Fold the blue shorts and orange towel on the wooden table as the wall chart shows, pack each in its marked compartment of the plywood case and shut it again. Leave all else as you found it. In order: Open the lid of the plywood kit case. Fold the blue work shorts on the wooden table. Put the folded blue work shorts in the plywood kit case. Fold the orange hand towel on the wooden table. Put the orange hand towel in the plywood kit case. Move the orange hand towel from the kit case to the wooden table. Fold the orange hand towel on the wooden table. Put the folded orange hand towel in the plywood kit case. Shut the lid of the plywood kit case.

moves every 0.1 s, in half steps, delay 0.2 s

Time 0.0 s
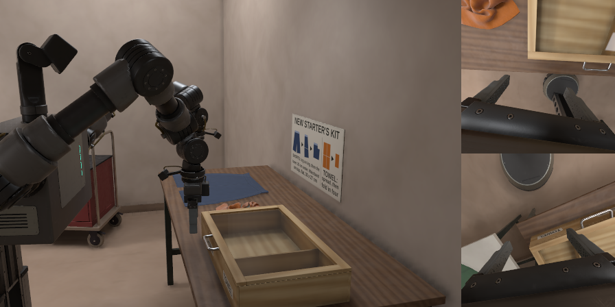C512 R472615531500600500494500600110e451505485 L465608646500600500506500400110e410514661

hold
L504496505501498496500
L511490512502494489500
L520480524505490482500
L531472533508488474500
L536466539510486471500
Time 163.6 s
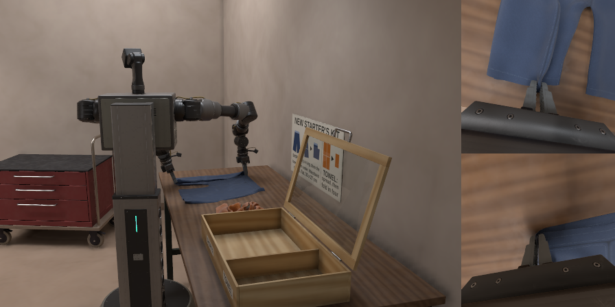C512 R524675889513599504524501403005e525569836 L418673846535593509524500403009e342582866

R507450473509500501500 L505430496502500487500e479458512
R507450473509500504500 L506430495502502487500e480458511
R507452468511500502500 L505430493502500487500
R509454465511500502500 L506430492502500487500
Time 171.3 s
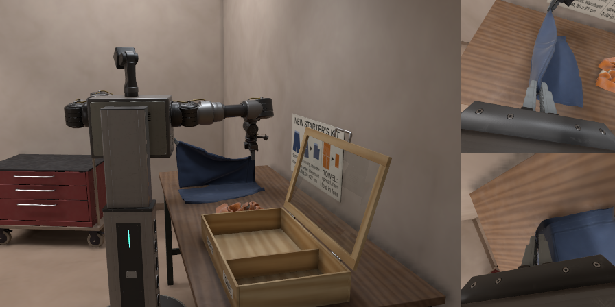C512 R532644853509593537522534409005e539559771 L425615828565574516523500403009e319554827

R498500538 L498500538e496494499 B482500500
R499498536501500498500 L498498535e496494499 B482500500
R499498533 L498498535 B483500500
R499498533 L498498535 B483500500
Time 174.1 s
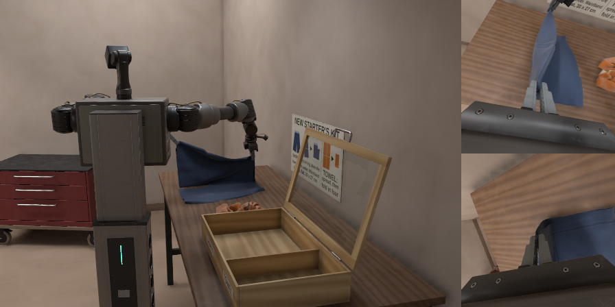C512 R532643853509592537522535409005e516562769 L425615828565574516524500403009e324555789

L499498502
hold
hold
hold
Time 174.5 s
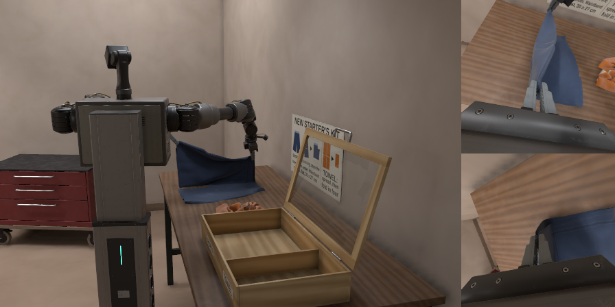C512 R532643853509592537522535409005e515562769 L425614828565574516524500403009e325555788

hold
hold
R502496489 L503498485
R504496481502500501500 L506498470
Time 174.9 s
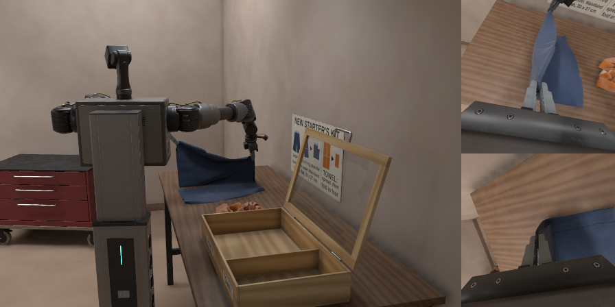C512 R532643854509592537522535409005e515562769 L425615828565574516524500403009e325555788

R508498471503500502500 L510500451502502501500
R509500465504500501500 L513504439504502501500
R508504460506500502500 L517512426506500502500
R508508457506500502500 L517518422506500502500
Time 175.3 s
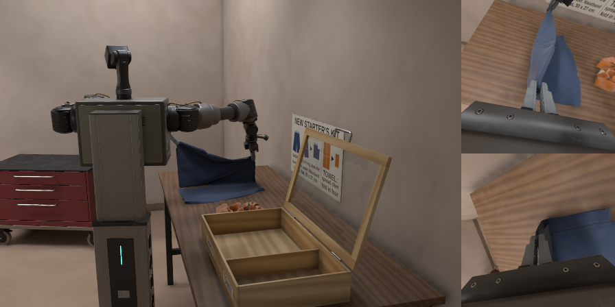C512 R533643850509592538522535409005e519561765 L426615823565574516523501403009e324555788

R509514455506500502500 L519524420505500503500e510508500
R511516456506500502500 L519528420503502502500e517506500
R510520458506500502500 L517534422503500502500
R510522458506500502500 L516540424506500502500
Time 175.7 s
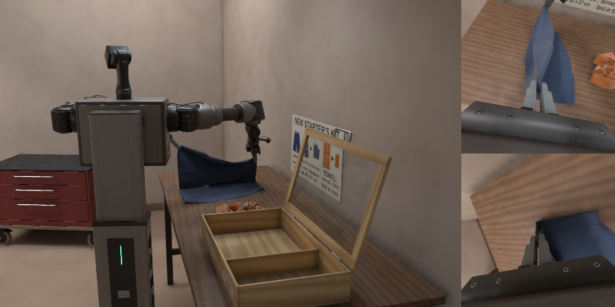C512 R534645842508591541521539410005e528562755 L429618808564574519523505403009e324557788

R508524460506500502500 L517544426506500502500
R508526460506500502500 L514550430506500502500
R510530461506500502500 L513552431
R509530462506500502500 L514554434506500502500e538536495
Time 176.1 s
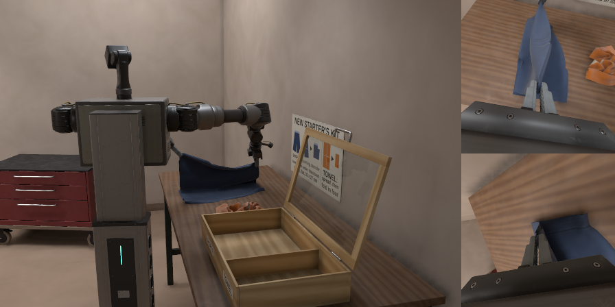C512 R537650833507589545521543412005e535565743 L434627792563575522523509403009e331563788

R508532464506500502500 L514558437e544534489
R506534467506498502500 L514560441505500503500
R507536468506498502500 L511562445505500503500
R505534472506500502500 L509562448506500502500
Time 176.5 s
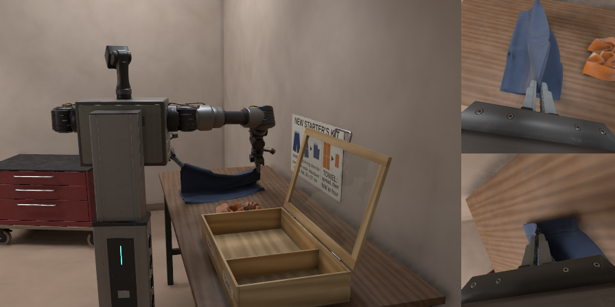C512 R538655827507587548520546414005e538567737 L436637780562575525523512404009e337569787

R507534473507500500500 L510566451506500502500
R504534476507500500500 L509564455506500502500
R506536477506500502500 L508564460506500502500e527550482
R505534479506500502500 L507560466
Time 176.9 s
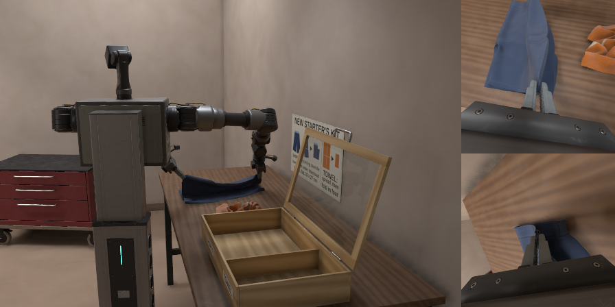C512 R540663821505585552520550416005e540569732 L439650770561575527523516404009e344579784

R504528483506500502500 L505550472503500502500e511552481
R501520488 L504538481503500502500e498558482
R499510494 L500522490
hold
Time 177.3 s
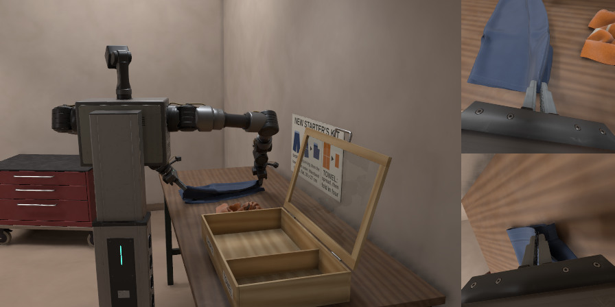C512 R541670817505583555520553418005e541572729 L441662763560575530523520405009e349590780

hold
hold
L501500498
R500500500504500501500 L501506496503500499500
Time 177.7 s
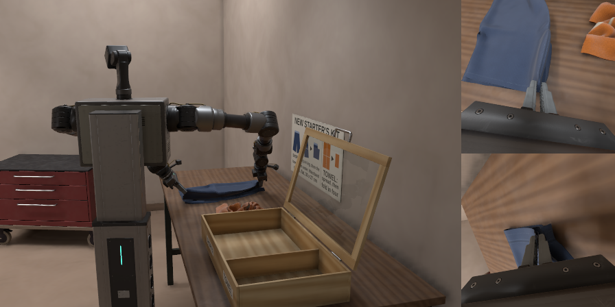C512 R541671816505583556520554418005e541573729 L441664761559575530523521405009e348595778

R501502503506500502500 L500514493
R502504501508500503500 L501522488506500502500e502530487
R502504501511500502500 L503528485506500502500e500546478
R503508499511500502500 L504534481506500502500e495556475
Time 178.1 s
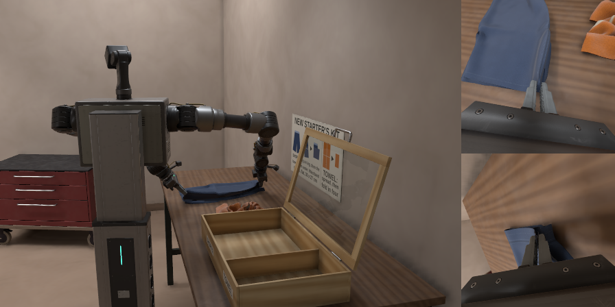C512 R541671816504582558519556419005e541573729 L441666761559574531523522405009e348596778

R502508501509500501500 L503534482e493552475
R502512501 L500528486502500501500e495536482
R499512502503500499500 L500520490
R500508500 L499510494
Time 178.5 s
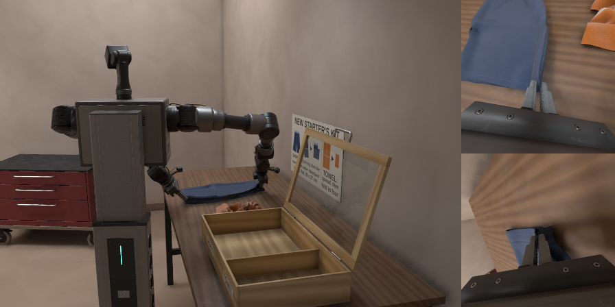C512 R541673816503578562518561423005e541575728 L442673757558574534522525406009e348605774

R500504500 L499504497
hold
hold
hold
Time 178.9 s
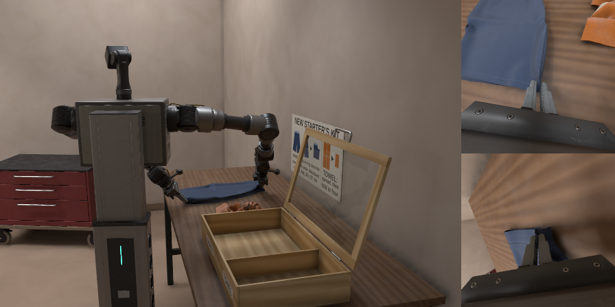C512 R542675817503578563519561423005e541576728 L442675756558574534522526406009e348608772

R499498497500500500528 L499498497500500500524
R501496496500500500540 L501498496500500500537
R502496494500500500540 L503498492
R502494494500500500535 L501496491
R501494491 L502496489
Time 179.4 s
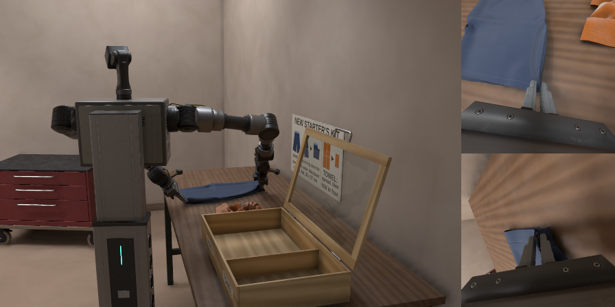C512 R542674816503578563519561423018e541575728 L442675756558574534522526406018e348608772

R501492488 L502494489
R503488482 L502488487
R506480477 L502478487
R505466472 L503464485
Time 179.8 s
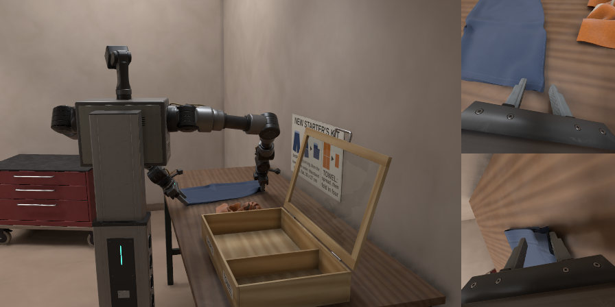C512 R542673814503578563518561423046e542575726 L442674754558574534522526406046e349609771

R506456470497500501500 L503454485e510508490
R506448470489500498500 L503448485494500501500e515510486
R504450473481500496500 L502448489488498504500e523510484
R499448480476500496500 L503448495485498504500e530498489
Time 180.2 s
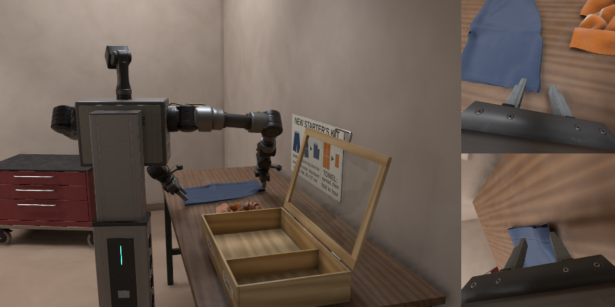C512 R543666809503579562518560422046e544571719 L443666751558574534522525406046e349610770

R500450486475500495500 L503448499485498504500e535470502
R502458489479500495500 L502458501488498504500e530454513
R500468493485500497500 L500468500492498504500e526456515
R499482494491500499500 L500482500495500504500e516472509
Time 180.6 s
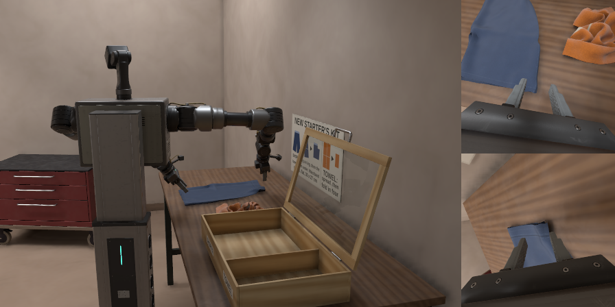C512 R544656805506587549520547414046e545566715 L443656750556578527523516404046e354609769

Le508488503
R500500500498500499500
R499500502
hold
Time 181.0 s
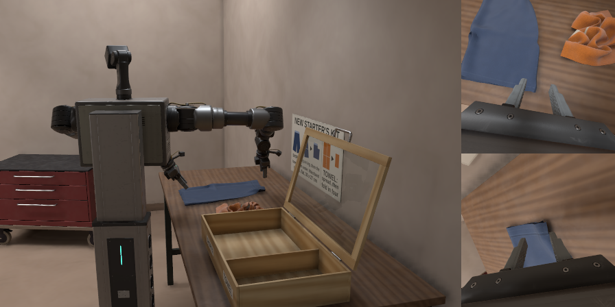C512 R544653804507589545521543412046e545565716 L444653750555580524522514404046e357603771

R488498499501496498503 L493500503500500500503e495490507
R471498500502490497500 L482500509501502503500e488472521
R446498497506480495505 L466498521501506506505e476450535
R423496498508472491500 L450498531499510509500e462440542
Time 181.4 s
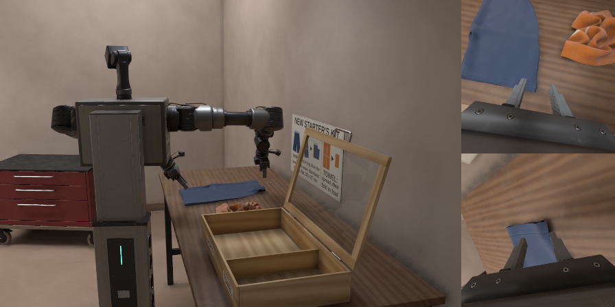C512 R542653804507589545524543413049e545565716 L442653750554580524522514403049e356601772

R407496497511466491503 L441498537498510511504e449452538
R400494497511464491500 L437498539498510511500e443466529
R403494496511464491503 L438498537499512512503e440480524
R402494498511462491500 L438498537499512512500e439482521
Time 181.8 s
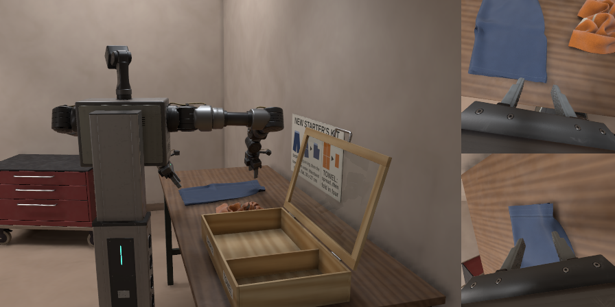C512 R525652803502585552545546423055e545565715 L431653757550584520515515402055e347592780

R402496498511462491503 L439498536499512512503
R400496497511462491500 L439500538499510512500
R400496497512464489504 L439498538499510512503
R401496495512464489500e493504532 L438498537498510511500
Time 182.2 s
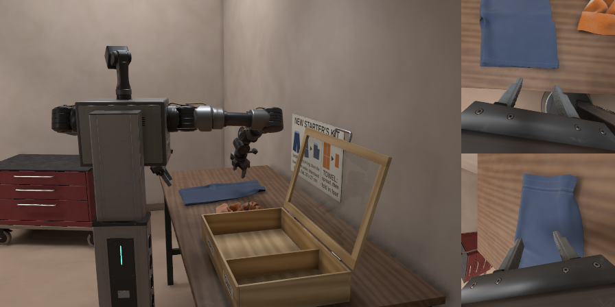C512 R505651802493581558566547441061e545567717 L419652764545588516506515401061e335588784

R401496495511464491503 L438498537498512511504
R403494496511464491500 L437500539499512512500
R402498493511464491503 L438498537499512512503e450462509
R401496495511464491500 L439498538499510512500e450446512
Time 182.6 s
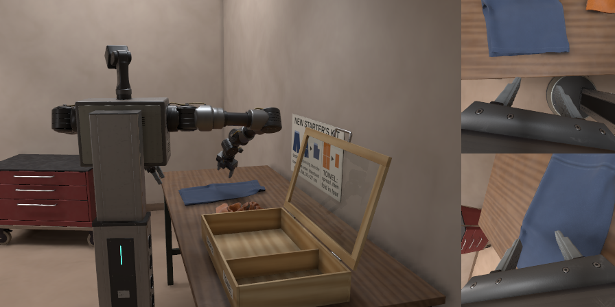C512 R485650801484577562581546464068e543568724 L407652772539591512497514401068e323585785

R401496495511464491504 L439498538499510512503
R402496493511464491500 L438498537499510512500
R402496493511462491503 L438498537499512512503
R402496493511464491500 L438498537499510512500
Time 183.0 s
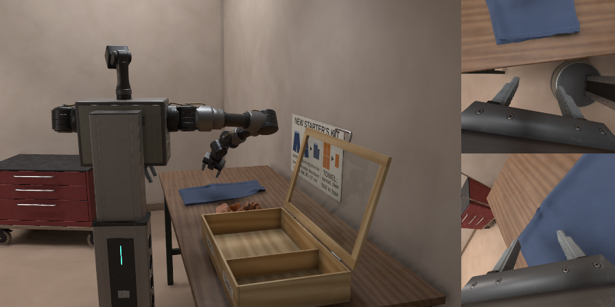C512 R468650800475574562589542486075e541571731 L396652778534594509489513401074e316577787

R402496493511464491503e464518563 L439498538499510512504
R401496492511464491500 L439496538499510512500
R402496493512464489503 L438498537499512512503
R402496493512464489500 L438498537499512512500
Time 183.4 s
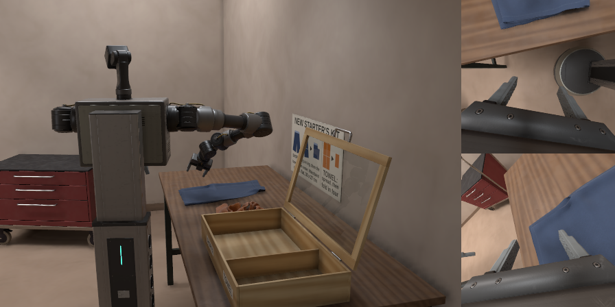C512 R449649799464571560593536512081e535575742 L384651786527596506481512403081e307574786

R401496492511462491504 L437498539500510510503
R402496493511462491500e441510568 L438496537499510509500
R402498491510464490503 L437498539499510512504
R401496492512464489500 L437496539499512512500e482470497
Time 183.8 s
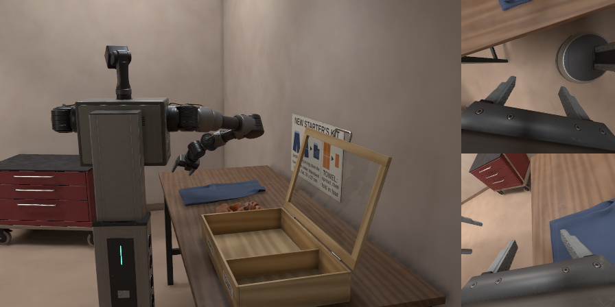C512 R427649797453569555587526541088e523580759 L370651794519598504472509404087e298569785

R402496491512464489503 L439498538499512512503e486462500
R405496490511464491500 L439496538499510512500
R406498491510464490504 L438496537499510512503
R404496492510464490500 L437494539499510512500e487464498
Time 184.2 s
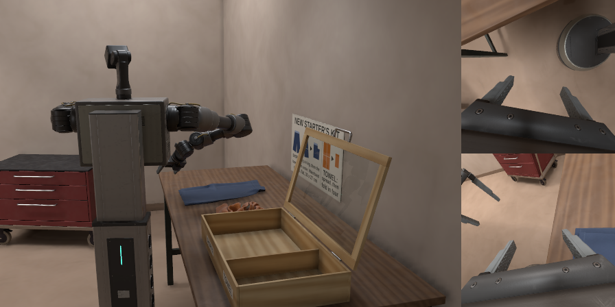C512 R409648796447569549578517561094e512581769 L359650801513599502464506407094e295564784

R404498492510464490503 L438498537499510512503e494462498
R405496490511464491500 L439498538499510512500e498472499
R416498491511468491500 L446498533500510510500e492484497
R434498493507474493500 L456496528500508507500
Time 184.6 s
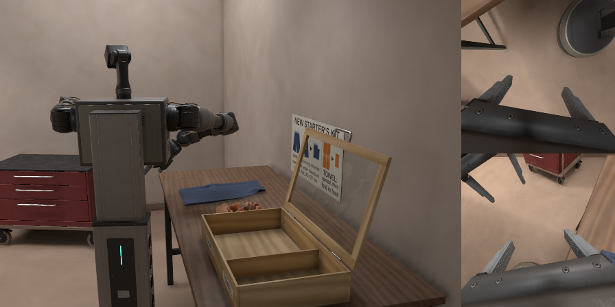C512 R390648794440570539561507579101e495580780 L346650809505600500457502410100e293558784

R457500495505482496500 L471498517499506504500
R481498496 L488498506501502503500
L499498502502500501503
hold
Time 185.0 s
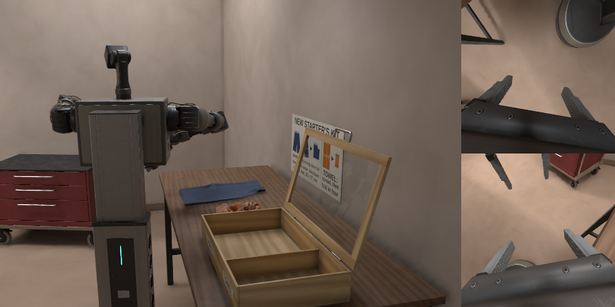C512 R378647792437570533547500588101e481579786 L338649814501600500453500412100e291556783

hold
hold
hold
B500500498
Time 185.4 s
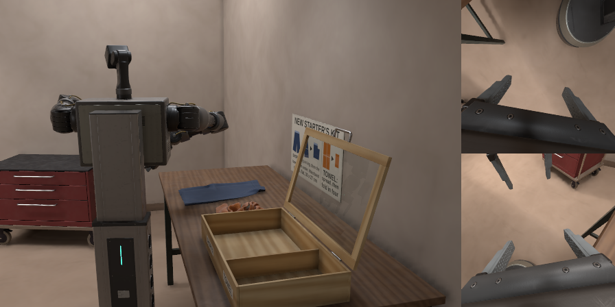C512 R378647792437570533547500588101e482579786 L338649814500600500453500412103e291556783

B500500490
B500500479
B500500467
R504500501 L504500501 B500500457
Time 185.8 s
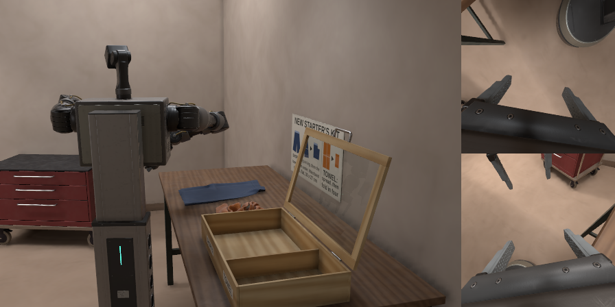C512 R380647793438570534548500587101e483579786 L340649815501600500451501413103e292556784

B500500447
B500500438
L503498499 B500500433
R501500498 B500500427
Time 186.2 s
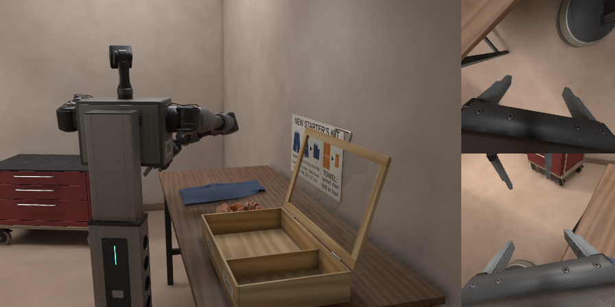C512 R396647793443570542560500580101e495579773 L360649820501600500440500420103e306556795

B500500422
B500500421
B500500419
R501498498 L501500498 B500500422
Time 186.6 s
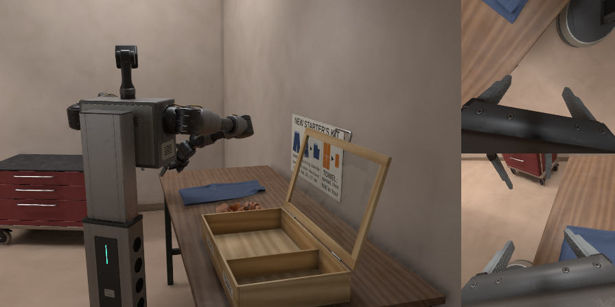C512 R421647788454570554576500565101e513579748 L392649823500600500424500435103e333556809

B500500424
R498498499498502499500 B500500427
B500500433
B500500441
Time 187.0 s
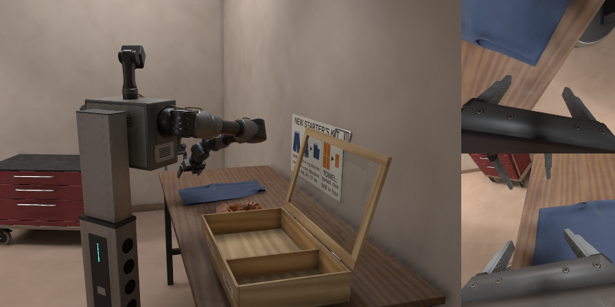C512 R446647777467570563589500545101e526579717 L425649818500600500411500455103e365556819

R499500502 L497500501 B500500448
B500500457
R499500502 L496500502 B500500468
B500500480
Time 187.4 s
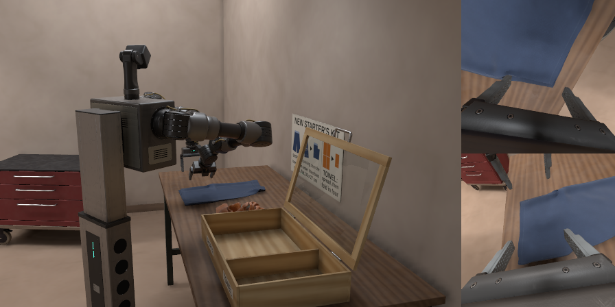C512 R462647766479571567596500529101e530578692 L449649809500600500404500470103e391556820

R496500502501498498500 B500500490
L496500502500500500500 B507500497
B521500500
B536500501
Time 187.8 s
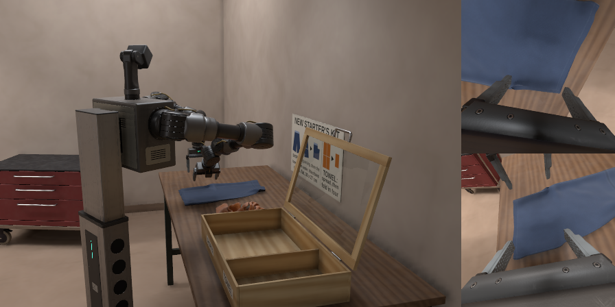C512 R466647762483571569597500524101e531578682 L455649806500600500403500476103e401556820

B545500501
B546500500
R502502501499500502500 B539500500
B525500500
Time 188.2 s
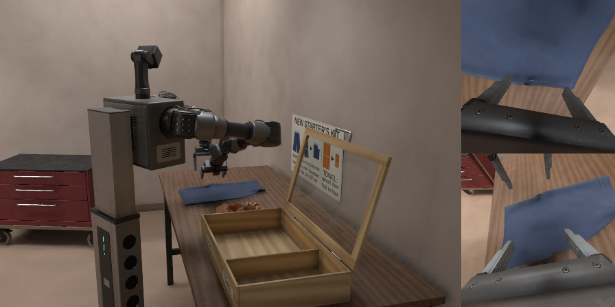C512 R477647774483571569597500525101e540578691 L466649817500600500403500475103e410556829

hold
hold
hold
hold
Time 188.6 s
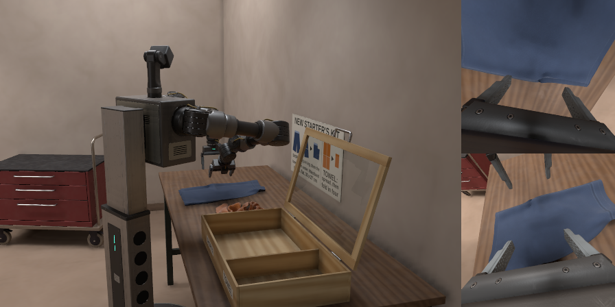C512 R484648780482571568597501525101e549578699 L473650824500600500403500476103e418556837

R505504506
hold
hold
hold
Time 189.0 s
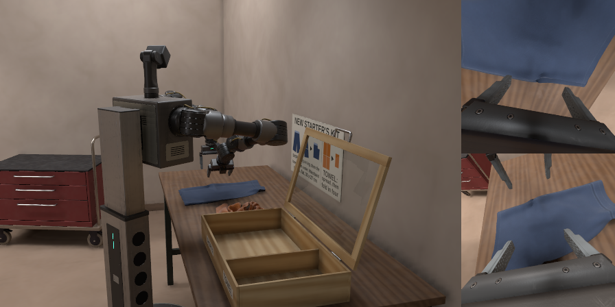C512 R483647779482571568597500525101e548578699 L472649823500600500403500476103e418556837

hold
hold
hold
R503512499500502500500 L504512501
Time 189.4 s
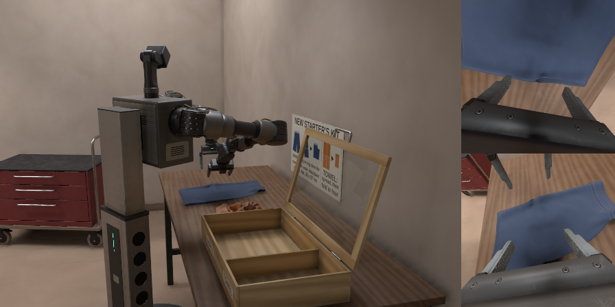C512 R483647779483571569597500525101e548578699 L472649823500600500403500476103e418556837

R502522494 L505522496500502500500
R505534493500502500500 L506534495
R507544497 L507544497
R509556501 L509554501
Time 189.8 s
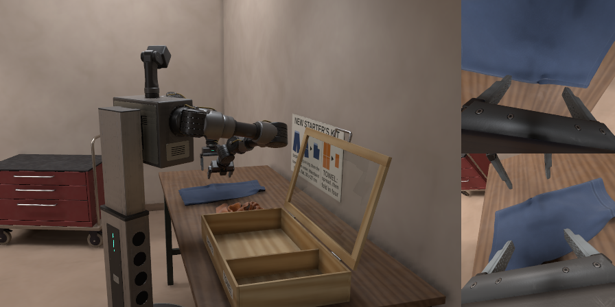C512 R484650779483571569597500524101e548580698 L473652823500600500403500476103e419557837

R509564501 L511562502
R507564500 L506564502
R506564499 L503564499
R501558498e487538494 L503558499
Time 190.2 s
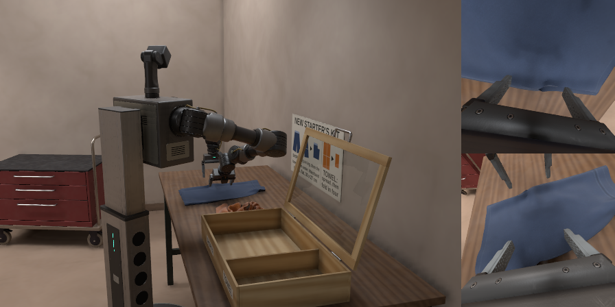C512 R485662779483571568597500523101e547589695 L475663823500600500403500476103e422564835

R501552498 L502552501
R500538500 L500540500500500500500
R500530500 L498530499
R498522499 L500522500
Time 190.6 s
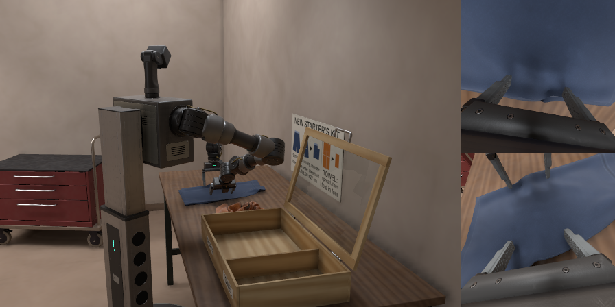C512 R486673779483571569597500523101e545597693 L475675823500600500403500476103e424573833

R498520499 L500518500
R500516500 L500516500
R500514500 L500514500500500500497
R500508500
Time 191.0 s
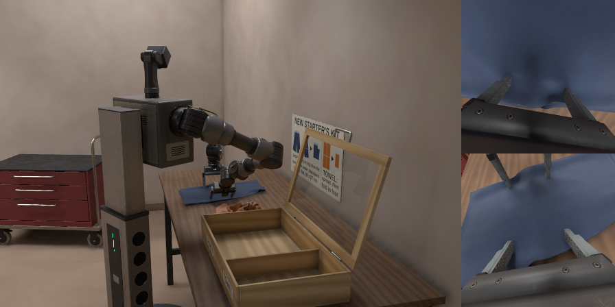C512 R486677779483571569597500523101e543601692 L475679823500600500403500476103e425576832

hold
L500506500500500500490
hold
L500506500500500500509
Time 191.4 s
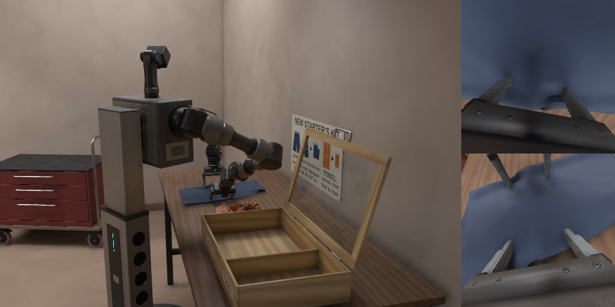C512 R486678779483570569597500523101e543602692 L475680823500600500403500476093e425577832

hold
hold
hold
R500506500498500499492 L499506502499500502491
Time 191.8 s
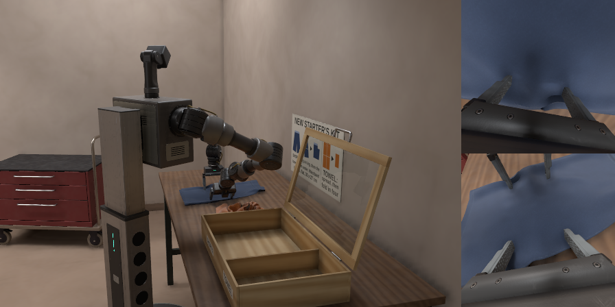C512 R486678779483570569597500523101e543602692 L475680823500600500403500476102e425577832

hold
L499508502
L499508502500500500500
R502508501500500500490 L499508502500500500490
hold
